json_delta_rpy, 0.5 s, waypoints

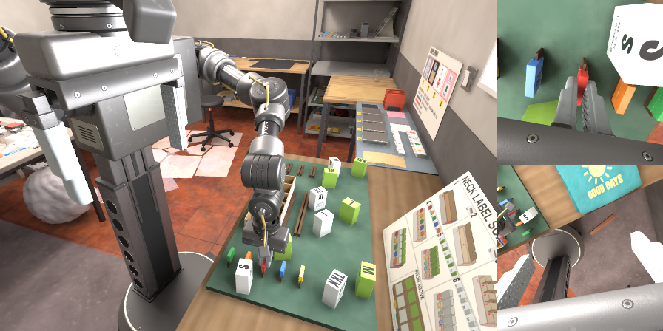R 520 -362 513, 0 0 -100, 0 -100 0, 110. L 520 -66 52, 0 0 -100, -98 -22 0, 8. Base. Camera 746 -505 648, -46 73 -51, 85 52 -1

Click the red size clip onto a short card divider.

{"right": {"position": {"x": 0.0, "y": 0.1, "z": 0.0}}, "left": {"position": {"x": -2.3, "y": 4.2, "z": 59.7}, "grip": 0.00}, "base": {"forward": 0.1, "left": 0.0, "turn_left": 0.0}}
